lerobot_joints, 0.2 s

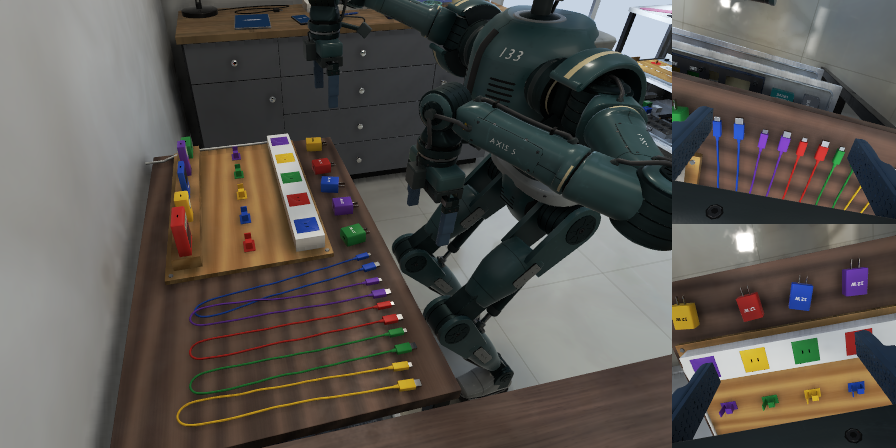R joints 112 35 -92 98 -71 97 -116, 444 -134 233, 0 0 -100, 0 100 0, 110. L joints 91 65 -81 125 96 -98 60, 364 253 140, 0 0 -100, 0 100 0, 110. Torso joints 286. Base. Camera 695 801 614, -22 -75 -62, -96 28 0
{"right_j1.pos": 111.8, "right_j2.pos": 35.4, "right_j3.pos": -92.4, "right_j4.pos": 98.4, "right_j5.pos": -70.8, "right_j6.pos": 97.5, "right_j7.pos": -116.1, "right_grip.pos": 100, "left_j1.pos": 90.8, "left_j2.pos": 64.8, "left_j3.pos": -80.6, "left_j4.pos": 124.9, "left_j5.pos": 96.1, "left_j6.pos": -98.1, "left_j7.pos": 60.5, "left_grip.pos": 100, "t1.pos": 286.0, "forward.pos": 0.0, "left.pos": 0.0, "turn_left.pos": 0.0}

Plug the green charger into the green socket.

{"right_j1.pos": 111.8, "right_j2.pos": 35.6, "right_j3.pos": -92.4, "right_j4.pos": 98.6, "right_j5.pos": -70.8, "right_j6.pos": 97.4, "right_j7.pos": -116.1, "right_grip.pos": 100, "left_j1.pos": 90.8, "left_j2.pos": 64.8, "left_j3.pos": -80.6, "left_j4.pos": 125.0, "left_j5.pos": 96.1, "left_j6.pos": -98.1, "left_j7.pos": 60.7, "left_grip.pos": 100, "t1.pos": 286.0, "forward.pos": 23.9, "left.pos": 15.3, "turn_left.pos": -1.0}
